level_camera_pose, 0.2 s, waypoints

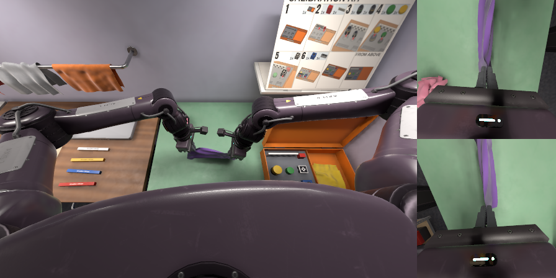R 100 589 240, -19 98 2, 14 0 99, 2. L -72 590 266, 19 98 -2, -14 0 -99, 2. Base. Head -6 62. Camera 712, 0 88 47, 100 0 0
R525647310481598502514500599002 L482648316519598498486500401002 B500500500 E500500

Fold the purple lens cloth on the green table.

R524645309481598503516501599001 L481645316519598497484500401000
